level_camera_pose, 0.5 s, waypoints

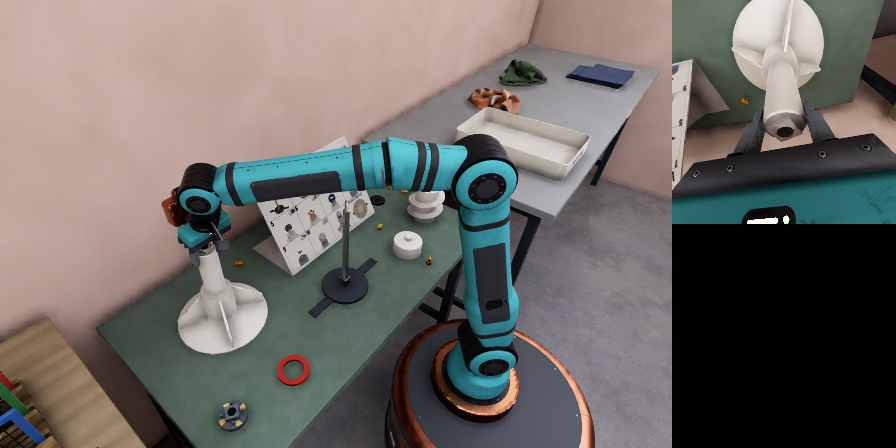R -315 683 716, -20 97 16, -63 0 -78, 52. Base. Camera 921, 0 64 77, 100 0 0
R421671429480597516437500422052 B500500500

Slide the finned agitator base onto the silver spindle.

R430649432480597516437500423042
